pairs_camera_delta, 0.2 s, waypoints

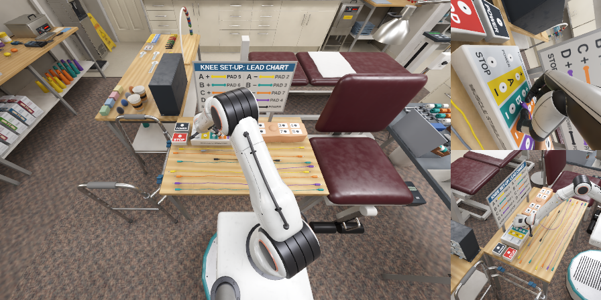R -43 -130 1074, 47 37 80, -29 -79 54, 9, tips 25 45 154, 25 86 157, 9 64 89, -14 61 80, -31 59 72. Base. Head 0 54. Camera 864, 0 -58 -81

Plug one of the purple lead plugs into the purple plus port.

position x=+1 y=-9 z=-12 rotation rx=+1.9 ry=-0.4 rz=+0.3 grip=-1 thumb thumb_x=+0 thumb_y=+2 thumb_z=+0 index index_x=+0 index_y=+1 index_z=+0 middle middle_x=+0 middle_y=-1 middle_z=+3 ring ring_x=+1 ring_y=-1 ring_z=+2 little little_x=+0 little_y=-1 little_z=+2 | base forward=+0 left=+0 turn_left=+0.0
